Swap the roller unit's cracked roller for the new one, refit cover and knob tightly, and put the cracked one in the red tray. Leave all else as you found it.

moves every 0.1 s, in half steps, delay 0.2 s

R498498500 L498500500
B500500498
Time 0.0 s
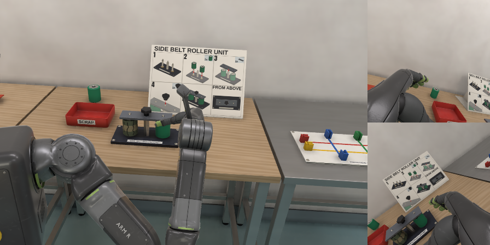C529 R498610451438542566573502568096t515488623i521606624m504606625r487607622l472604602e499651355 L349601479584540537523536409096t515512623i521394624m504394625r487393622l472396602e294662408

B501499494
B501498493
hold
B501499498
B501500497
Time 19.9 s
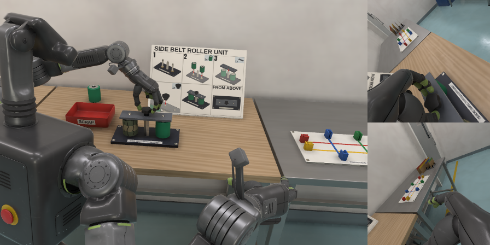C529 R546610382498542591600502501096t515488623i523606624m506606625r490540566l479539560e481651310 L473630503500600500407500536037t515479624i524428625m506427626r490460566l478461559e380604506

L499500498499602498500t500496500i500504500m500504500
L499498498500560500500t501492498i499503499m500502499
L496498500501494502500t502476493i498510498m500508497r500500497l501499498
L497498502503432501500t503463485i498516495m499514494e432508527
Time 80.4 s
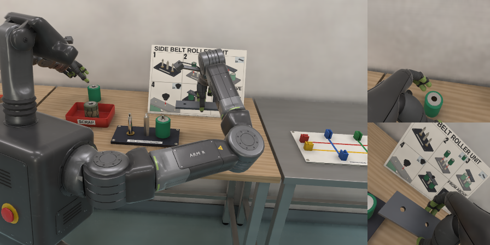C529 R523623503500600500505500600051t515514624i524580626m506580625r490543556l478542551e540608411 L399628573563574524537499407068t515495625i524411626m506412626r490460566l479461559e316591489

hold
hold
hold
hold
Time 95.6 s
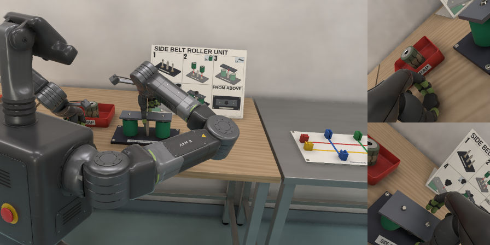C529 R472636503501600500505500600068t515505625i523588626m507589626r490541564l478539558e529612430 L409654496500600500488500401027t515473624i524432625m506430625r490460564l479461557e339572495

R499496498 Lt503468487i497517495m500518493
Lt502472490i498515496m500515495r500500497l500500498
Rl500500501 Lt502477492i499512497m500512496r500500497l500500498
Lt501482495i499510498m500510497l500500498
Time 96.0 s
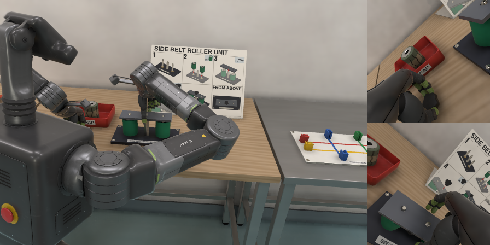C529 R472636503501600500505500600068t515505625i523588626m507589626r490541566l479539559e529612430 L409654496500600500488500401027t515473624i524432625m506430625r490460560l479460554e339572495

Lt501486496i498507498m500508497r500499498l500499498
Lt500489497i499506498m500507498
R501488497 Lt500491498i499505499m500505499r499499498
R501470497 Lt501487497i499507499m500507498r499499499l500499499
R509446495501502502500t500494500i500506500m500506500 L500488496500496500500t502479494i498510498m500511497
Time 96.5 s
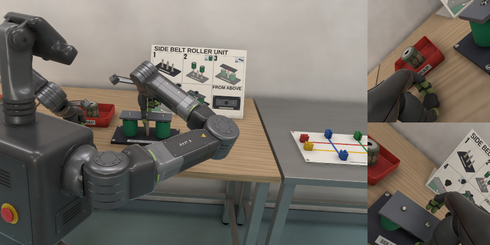C529 R472636503501600500505500600068t515505625i523588626m507589626r490541566l479539560e529611430 L409654496500600500488500401028t515474624i524432625m506430625r490459558l479460552e339572495

R524428490503506505500t500488500i500512500m500512500 L500468496500490500500t502477493i498511497m500512496r500498499
R552428478505512511500t500486499i500512500m500515500 L501438497502480499500i498512497m500512496
R582444466505518520500e547492434 L501410497500470500500t502479494i499511497e502448468
R605464457507522526500i500504499e560508410 L506390499500462500500t501480494i499510497m500511496e510436463
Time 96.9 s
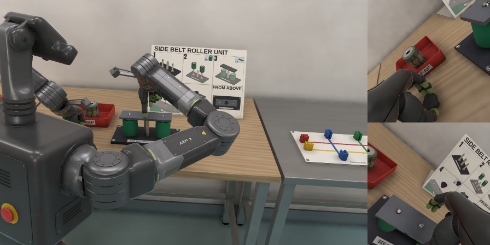C529 R475626503499600502507498600086t515496625i524598626m507597626r490541566l479539560e530607428 L409651496500600500492500400027t515474624i524432625m506431625r490458556l478459551e339569493

R615474454508524528500m500501499 L513386499500458500500t501481495m500510497e524434462
R613478455509524527500 L532398502501458502500t501482495i498508498e549440473
R612478458509524527500 L550414505499456503500t501483495m500509497e576444479
R610480457508524528500 L575438508498458501500t501483496e607454487
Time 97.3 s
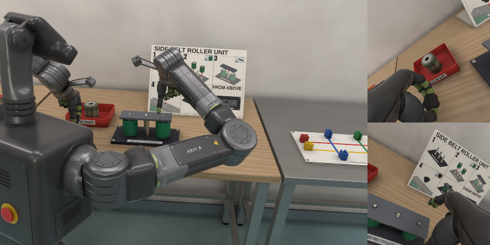C529 R493619495483598508521496598096t515490624i524602625m507604625r490541566l479539560e541609410 L410632496501600500517500401027t515474624i524433625m506431625r490457556l478459551e342558487

R611480456508524528500 L598462511500458500500t501484496i499508498
R610478454508524528500 L616482514500460500500
R608478455509524527500 L622492515500462500500
R605478457508524525500 L623496514502464499500t501484496i499507498m500508497
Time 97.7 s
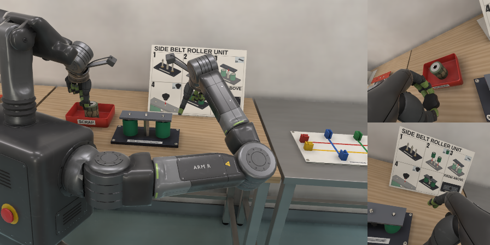C529 R513615487468593517537496593096t515490624i523602626m507604625r490541566l479539560e546612391 L425621497500600500543500410028t515474624i524433625m506431625r490457556l478459551e365551485

R597480460507522524500 L622498515502464499500t501485496
R580482466506518522500 L620498516502464499500
R560486475505514516500 L621498518501464497500e641560482
R536492485503508510500 L612502514501464497500t501483495e628582488
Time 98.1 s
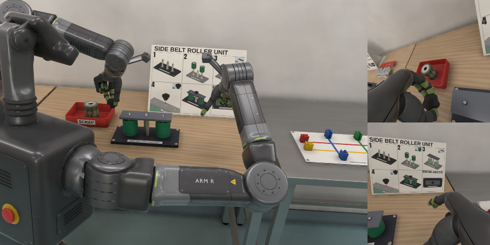C529 R533612480456585527551499586096t515490624i523602626m507604625r490541566l479539560e547613377 L449621500499600500564500423028t515474624i524433625m506431625r490457556l478459551e392555482

R513494494e499494487 L594512513501464497500e616592486
Re500494493 L563520511502468499500e588576484
L534522505502476499500t502482495i499509498m500510497e555548483
L508516502502486499500t502481495i499510498m500511497e524522490
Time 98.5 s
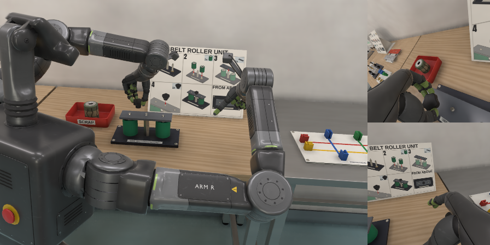C529 R540610477452582532555500583096t515490624i523602626m507604625r490541566l479539560e547612374 L470622503499600499580500440028t515474624i524432625m506430625r490457556l478459551e414570479

hold
hold
R497498499 L497498499t501483496i498508498m500509497
Lt501485496i498507498m500508497
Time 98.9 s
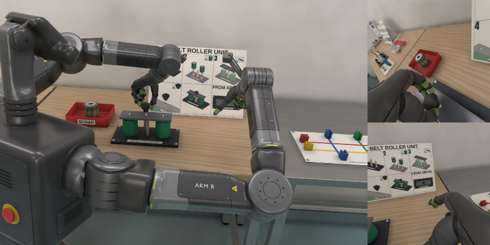C529 R539610477452582532555500583096t515490624i523602626m507604625r490541566l479539560e547612374 L473625503499600500585500447027t515474624i524433625m506431625r490457556l478459551e417573478

Lt501487497i499506498m500507497
Lt501488498i499505499m500506498
L495498499t501489498
R495496499 Lt501487497
Lt501488497
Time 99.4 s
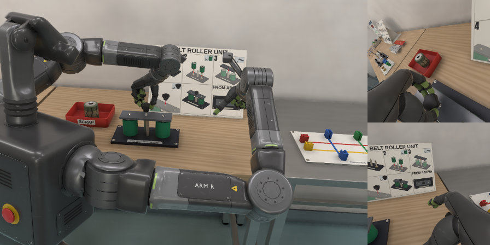C529 R539610477452582532555500583096t515490624i523602626m507604625r490541566l479539560e547612374 L473625503500600500585500447028t515475625i524433625m506431625r490457556l478459551e417573478

Lt501490498i499504499
Lt501491498m500505499
Lt501492498
Lt500492498
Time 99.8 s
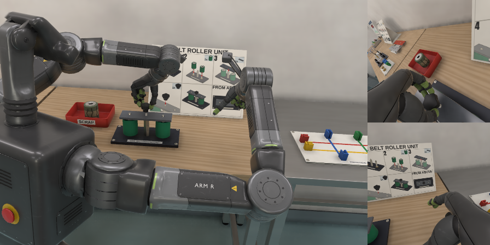C529 R539610477452582532555500583096t515490624i523602626m507604625r490541566l479539560e547612374 L472625503500600500585500447028t515475625i524432626m506431625r490457556l478459551e416573478

L498502501
L501506502t500490498m500505498
L501510502500498500500t501488498i499505499m500506498
L498508501t501487497
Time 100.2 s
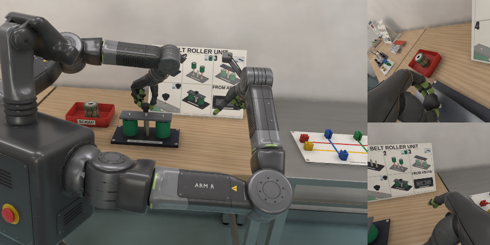C529 R539610477452582532555500583096t515490624i523602626m507604625r490541566l479539560e547612374 L473626503500600500585500447029t515475624i523432626m506431626r490457556l478459551e417573478

L496508500
L496506500t501489498
L497504499t500490498
Lt500491498i500504499m500505498
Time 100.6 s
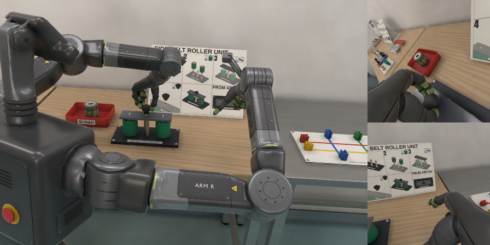C529 R539610477452582532555500583096t515490624i523602626m507604625r490541566l479539560e547612374 L473628504499600500585500448028t515475624i523432626m506431625r490457556l478459551e417574479

hold
Lt501492498i500503499
hold
L496500500500526500500t501490498e484506519
L496500500500570500500t502486497i499505499m500506498e450510549
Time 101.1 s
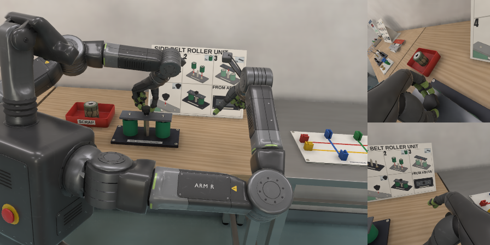C529 R539610477452582532555500583096t515490624i523602626m507604625r490541566l479539560e547612374 L473628504499600500585500448029t514475624i524433625m506431625r490457556l478459551e417575479

L496500500499608498500t502482495i499507498m500508497e422510568
L496498500501626497500
R496498500 L496498500502630499500t501481495e398484552
L497498499500630500500
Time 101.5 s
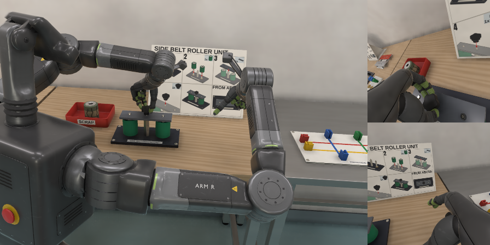C529 R539610477452582532555500583096t515490624i523602626m507604625r490541566l479539560e547612374 L473629503500600499553500415028t515475624i524434625m506432625r490457556l478459551e405576489

L497498499500630500500t501478494i499507498m500508497
L496498500500630500500
L496498500502630499500t501479494
L497498502502626499500
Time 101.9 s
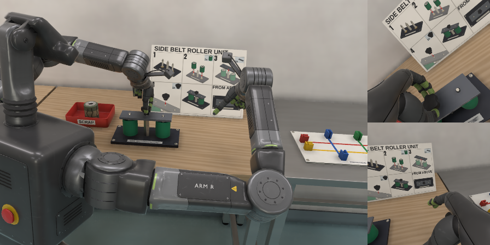C529 R539610477452582532555500583096t515490624i523602626m507604625r490541566l479539560e547612374 L473629503500600499473499404027t516475624i524434625m506432625r490457556l478459551e386577498

L497498502502622499500t499480495m500508498
L497498502499616498500e452556522
L498498504499610498500
L498500504499606498500e500552512
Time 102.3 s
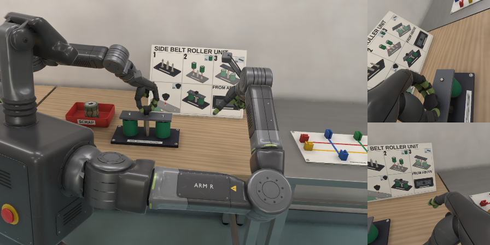C529 R539610477452582532555500583096t515490624i523602626m507604625r490541566l479539560e547612374 L473629503499600500411499454027t517475624i524433625m506432625r490457556l478459551e372587504

L498500504499606498500t498483496i499506499m501507498
L498500504499608498500t497484496m501506498e543544502
L498500504499616498500t497486496i499505499m500505498
L499500503499622498500t496488497i499505499m500504498
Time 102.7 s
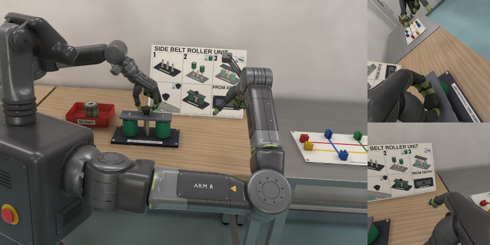C529 R539610477452582532555500583096t515490624i523602626m507604625r490541566l479539560e547612374 L473629503499600500402499520028t517475625i524433625m506432625r490457556l478459551e375596506

L498500501500626500500t496490497i499504499
L500500500499608498500t496489497i499505499m500505498
L499500498499568498500t496487496i498507498m500507498
Lt497482495i498509498m500509497
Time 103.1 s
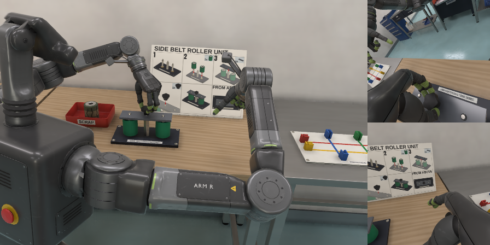C529 R539610477452582532555500583096t515490624i523602626m507604625r490541566l479539560e547612374 L472629503500600500444499583028t517474624i524432625m507431625r490457556l478459551e394600501

L499498498t497480494i498510498m500510497
Lt498478493i498511497m500511496
L497498499
hold
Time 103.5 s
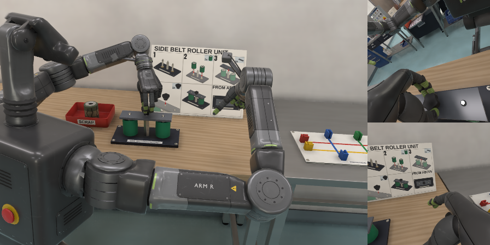C529 R539610477452582532555500583096t515490624i523602626m507604625r490541566l479539560e547612374 L472629503500600500461501592028t516474624i524433625m507431625r490457556l478459551e398600500

Lm499511497
hold
Lt499480494i499509498m499510497
L502498499500498500500t499491498i500504499m500504498
L502500499500494500500t500501500i500499500m501500500
L503500498500462500500t500501500m501499500
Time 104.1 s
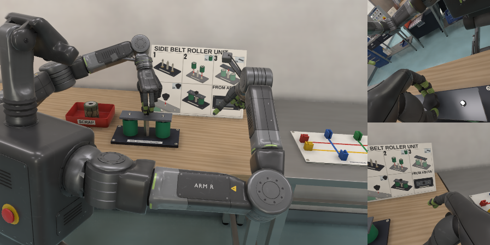C529 R539610477452582532555500583096t515490624i523602626m507604625r490541566l479539560e547612374 L472629503500600500461500592027t515474624i524433625m506431625r490457556l478459551e397600500

L502500499502420499500t500501500i499498500m500498500
L498498501502388499500t500501500i500498500m500497500e390500534
L495496499499378498500t500501500i500498500
L496496498499382498500m500499500e408458511
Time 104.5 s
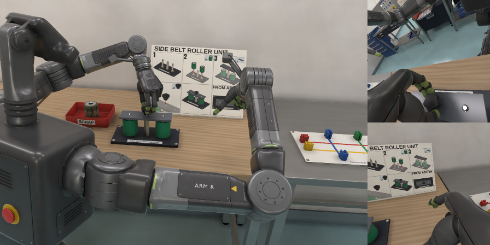C529 R539610477452582532555500583096t515490624i523602626m507604625r490541566l479539560e547612374 L473629503499600501434499575033t515477624i524430625m507429625r490457556l478459551e386601504

L498496497498388497500i500499500
L498496497501392497500t500501500r500501502l500501502e455430492
L498498497499394498500r500500503l501502502
L499496498499394498500
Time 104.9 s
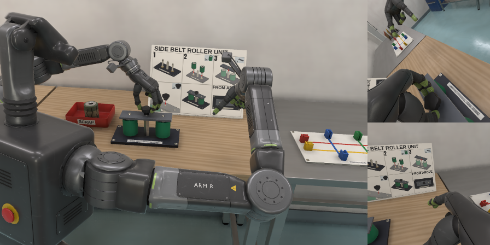C529 R539610477452582532555500583096t515490624i523602626m507604625r490541566l479539560e547612374 L473629503499600500400499509035t515478624i524428625m507428625r490457556l478459551e371592506

L499498498499390498500r500500502l500501503e532432476
L499496498500386500500r500500502l500500503
L497496499500382500500
L497496499500378500500r500500502e590450459
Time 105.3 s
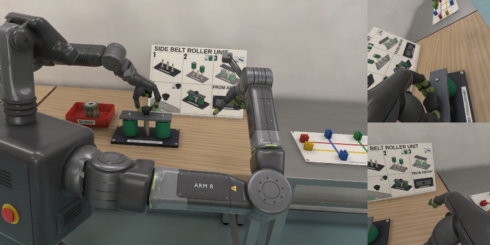C529 R539610477452582531555500583096t515490624i523602626m507604625r490541566l479539560e547612374 L473629503500600499417500444036t515479624i524428625m507428625r490458559l479461554e375579502

L498498501500374500500i500499500r500500502l500500502
L497498499500370500500
L499498498500370500500r500500502
L498496497501372502500i500501500r500502504l501500503e612536460
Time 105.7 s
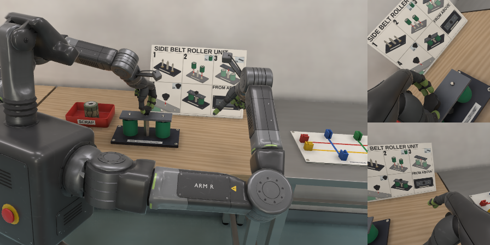C529 R539610477452582532555500583096t515490624i523602626m507604625r490541566l479539560e547612374 L473629503501600499481499402037t515479624i524427625m507428625r490458562l478461557e392572494

L496498498499372503500i500505500m499505500
L495502496497372502500e603526442
L495500496497398502500i500502500m500502500e578496436
L497496495500442500500t501488498i499504499m500503499r500500499l500500499
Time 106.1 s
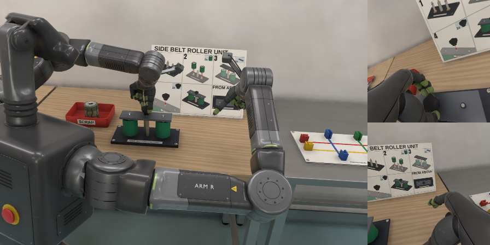C529 R539610477452582531555500583096t515490624i523602626m507604625r490541566l479539560e547612374 L473629503501600500560500420034t515479624i524430625m506430625r490459566l479461560e411578486

R496496498 L497496495500506500500t502472492i498511496m500511495r500500497l500500497
L496498498500568500500t504461484i497519494m499519492e456500536
L496498500500610500500i498519494r500500497l501500497
L496498500500626500500t503465485i498519494m499519492r500500497l501499498
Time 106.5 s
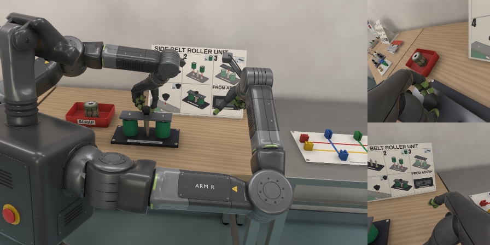C529 R539610477452582532555500583096t515490624i523602626m507604625r490541566l479539560e547612374 L473629503500600500579500438028t516474624i524432625m506430625r490459564l479461558e413575483

L496498500500628500500t502466486i498518494m500518493l501499498
L497498499500632500500t501471489i498515495m500515494r500500497l500500498e397514558
L496498500500630500500t500476492i498511497m500512496l500500498
L497498502502632499500t499482495i499508498m499509497r500500497l500500498
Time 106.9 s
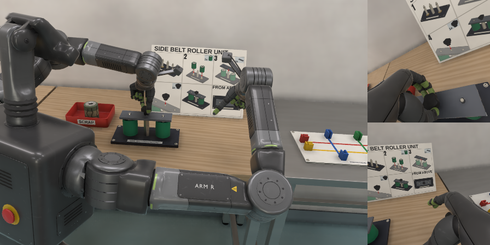C529 R539610477452582532555500583096t515490624i523602626m507604625r490541566l479539560e547612374 L473629503500600500512500401026t516474624i524433625m506431625r490459561l479460555e395575494

L497498502502628499500t499487497i499506499m500506498l500499498
L497498502502626499500t498490498i499504499m500505499r500499498l500499498e411552535
L497500502500622500500t498492498i499503499m500504499
L497498502499616498500t499488497i499505499m500506498r499499499l500499499
